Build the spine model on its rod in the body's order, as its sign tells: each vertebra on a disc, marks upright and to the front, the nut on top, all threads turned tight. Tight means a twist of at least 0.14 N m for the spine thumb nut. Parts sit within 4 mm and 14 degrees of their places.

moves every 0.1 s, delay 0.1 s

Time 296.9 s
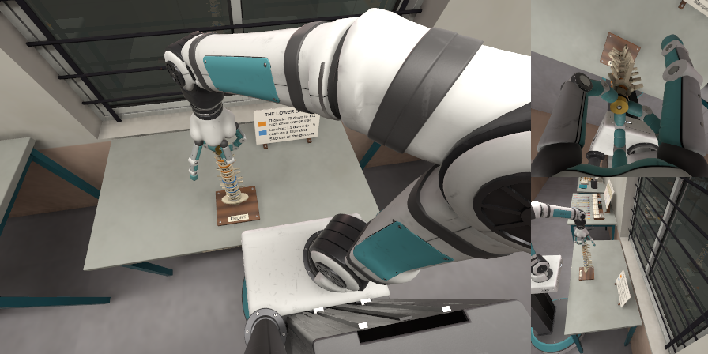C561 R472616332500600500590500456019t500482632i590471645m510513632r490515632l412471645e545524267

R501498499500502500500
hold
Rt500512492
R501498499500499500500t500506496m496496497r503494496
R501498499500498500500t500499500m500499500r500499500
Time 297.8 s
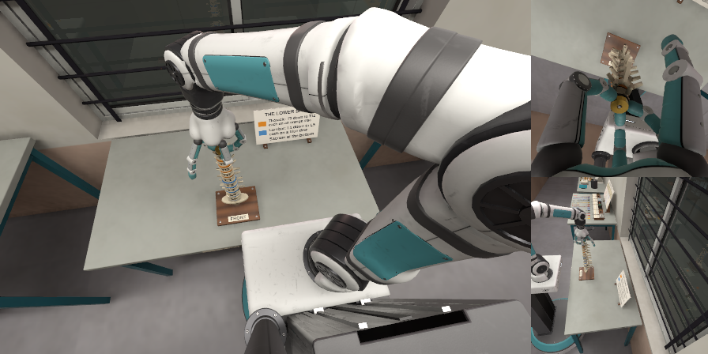C561 R472616332500600500591500459023t500480633i590471645m512515633r489516633l412471645e545524267

R502499499500471500500t500496499m502503499r497503499
R502499499500458500500
R501500500500452500500t500498500r499502500
R501500500500450500500i509497495r499501500l490497495
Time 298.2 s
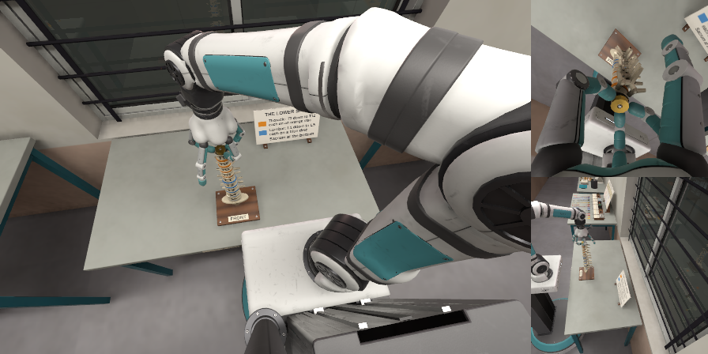C561 R472616332500600500600500509030t500477632i590471645m513518632r487519632l412471645e545524267

R501499500500449500500t500500501i513496492m501501501l484495491
R501499500500449500500i513496492
R501499500500450500500i512496491l488496491
R501499500499450500500i511497491l490496492
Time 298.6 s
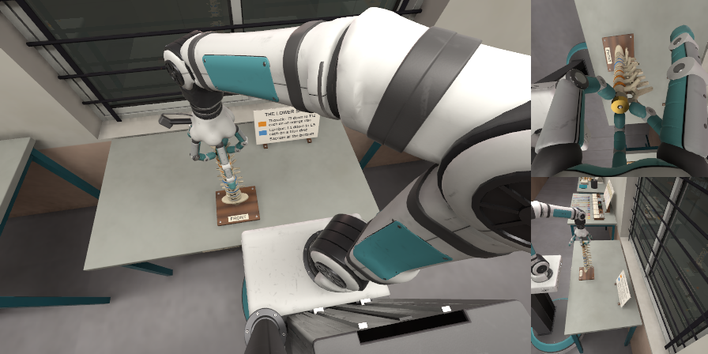C561 R472616332500600500565500576031t500477633i603467638m514519632r486519632l397467637e545524267

R501499500499449500500l492497493
R502500500500449501500i505498496
R502500500500450501500
R501499500500449500500
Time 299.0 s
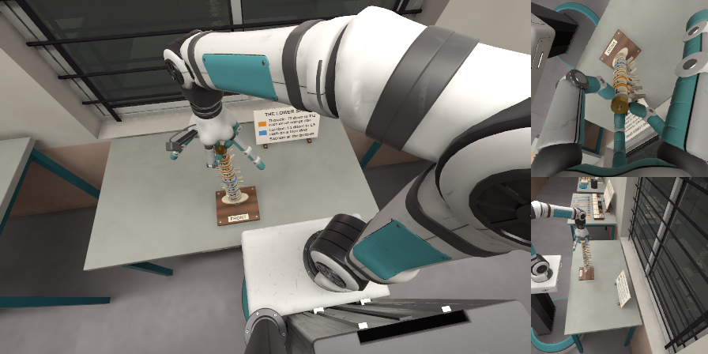C561 R472616332500600500494500600031t500477633i612464630m514519632r486519632l388464630e545524267

R501499500500447500500l499500499
R501499500500447500500
R501499500500447500500
R501500499500447500500
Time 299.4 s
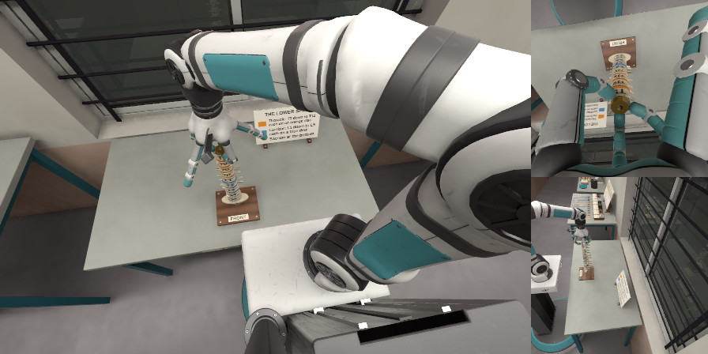C561 R472616332500600499424500565031t500477633i612463630m514519632r486519632l388464629e545524267

R501500499500447500500
R501499500500447500500
R501499500500447500500
R501499500500448500500
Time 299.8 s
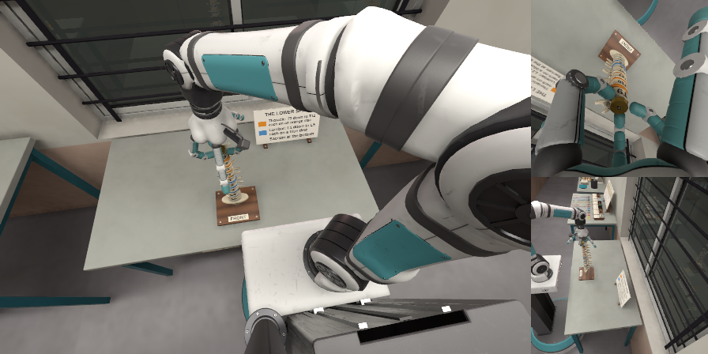C561 R472616332501600500401500490031t500477633i612463630m514519632r486519632l387464629e545524268

R501499500500449500500
R501499500500450500500
R502500499500450500500
R502500499500450500500
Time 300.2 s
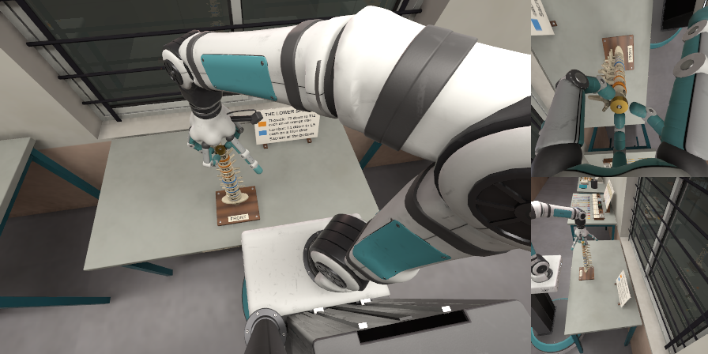C561 R472616332501600500436501423031t500477633i612463630m514519632r486519632l387464629e545524267

R501499500500450501500
R501499500500457501500
R501499500500466500500
R501499500500480500500
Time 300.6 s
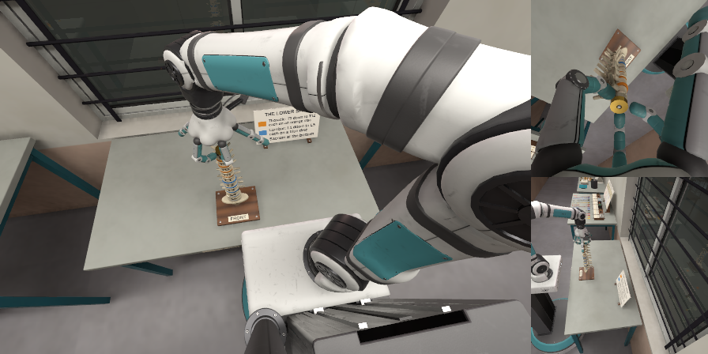C561 R472616332500600500500500400031t500477633i612463630m514519632r486519632l387464629e545524267

R501500500500493500500
hold
hold
Rt500501500m499499500
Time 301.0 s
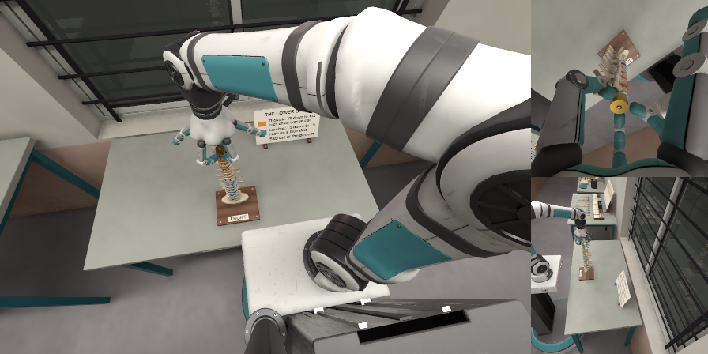C561 R472616332500600500512500401031t500477633i612463630m514519632r486519632l387464629e545524267

Rt500505500m497497500r502497500
Rm497496500r502496500
Rt500505500m497496500r502496500
Rt500500499m497496500r503496500
Rt500499499m499498500r503497500
